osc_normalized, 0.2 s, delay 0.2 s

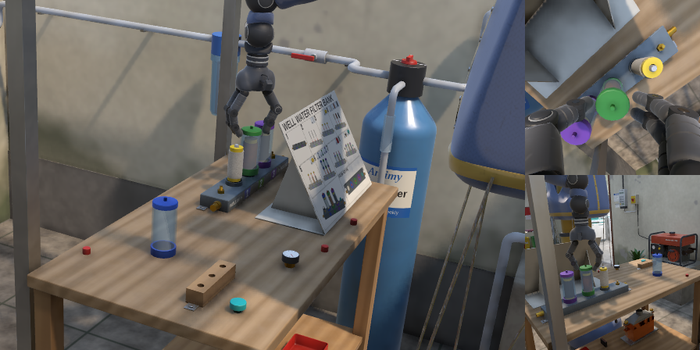R 799 -447 174, 0 0 -100, 68 73 0, 64, tips 0 -44 176, 15 42 178, -15 43 178. Base. Camera -21 1427 798, 36 -87 -35, -91 -41 8

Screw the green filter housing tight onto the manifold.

[0.008, -0.005, -0.005, 0.002, 0.001, 0.588, 0.15, 0.000, 0.000, 0.000, 0.000, 0.000, 0.000, 0.000, 0.000, 0.000, 0.000, 0.000, 0.000]
